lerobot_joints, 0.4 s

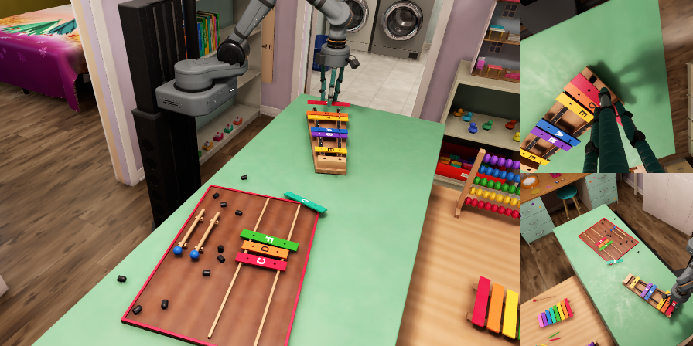R joints -48 33 25 98 -18 66 157, 520 215 80, 1 0 -100, -36 93 0, 38. Torso joints 700. Base. Camera 874 -1071 665, -36 73 -58, 89 46 2
{"j1.pos": -48.5, "j2.pos": 32.9, "j3.pos": 24.8, "j4.pos": 98.2, "j5.pos": -18.4, "j6.pos": 66.3, "j7.pos": 156.6, "grip.pos": 29, "t1.pos": 699.9, "forward.pos": 0.0, "left.pos": 0.0, "turn_left.pos": 0.0}

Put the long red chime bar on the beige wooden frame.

{"j1.pos": -48.3, "j2.pos": 33.2, "j3.pos": 24.4, "j4.pos": 98.6, "j5.pos": -18.4, "j6.pos": 66.3, "j7.pos": 156.2, "grip.pos": 24, "t1.pos": 699.9, "forward.pos": 0.0, "left.pos": 0.0, "turn_left.pos": 0.0}
